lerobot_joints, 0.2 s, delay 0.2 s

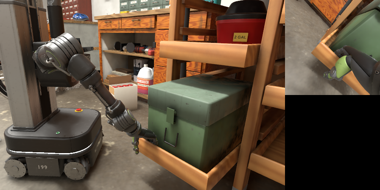R joints 119 50 10 94 35 -19 -122, 484 -220 45, 6 5 -100, 70 71 8, 60, tips 16 11 113, 25 87 113, 7 89 115, -11 90 111, -28 89 95. Torso joints 226. Camera 493 -953 511, -3 95 -30, 100 3 2
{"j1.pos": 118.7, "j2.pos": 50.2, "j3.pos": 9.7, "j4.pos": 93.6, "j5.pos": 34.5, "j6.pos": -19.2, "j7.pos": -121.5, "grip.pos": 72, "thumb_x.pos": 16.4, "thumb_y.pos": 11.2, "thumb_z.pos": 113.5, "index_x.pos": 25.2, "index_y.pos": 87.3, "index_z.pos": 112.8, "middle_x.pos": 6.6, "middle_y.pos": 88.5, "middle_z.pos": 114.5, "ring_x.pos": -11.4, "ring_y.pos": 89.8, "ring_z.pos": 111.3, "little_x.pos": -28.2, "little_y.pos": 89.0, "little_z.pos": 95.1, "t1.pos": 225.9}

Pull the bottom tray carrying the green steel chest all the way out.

{"j1.pos": 134.0, "j2.pos": 61.0, "j3.pos": -10.2, "j4.pos": 98.0, "j5.pos": 29.6, "j6.pos": -26.0, "j7.pos": -128.2, "grip.pos": 55, "thumb_x.pos": 16.7, "thumb_y.pos": 11.5, "thumb_z.pos": 113.4, "index_x.pos": 23.8, "index_y.pos": 76.6, "index_z.pos": 113.6, "middle_x.pos": 6.5, "middle_y.pos": 89.0, "middle_z.pos": 114.4, "ring_x.pos": -11.4, "ring_y.pos": 89.6, "ring_z.pos": 111.3, "little_x.pos": -28.4, "little_y.pos": 88.2, "little_z.pos": 95.1, "t1.pos": 228.7}
